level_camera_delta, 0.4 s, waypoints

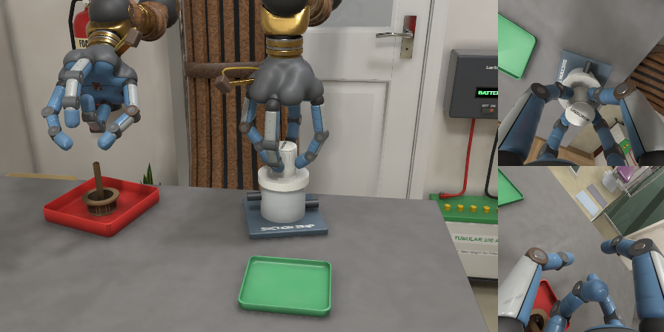R -263 279 749, -2 59 -81, -100 1 2, 39, tips 0 -30 179, 59 0 179, 0 29 178, 26 0 114. L 56 344 826, 0 100 0, -93 0 37, 38, tips 0 28 178, 29 -1 178, 0 -30 178, -29 0 178. Camera 470, -1 40 92, 100 1 0

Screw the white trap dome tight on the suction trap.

R500500500500500500499t500500500i500500500m500500500r500500500 L500500500500592500485t500470481i456501469m501545469r542499470
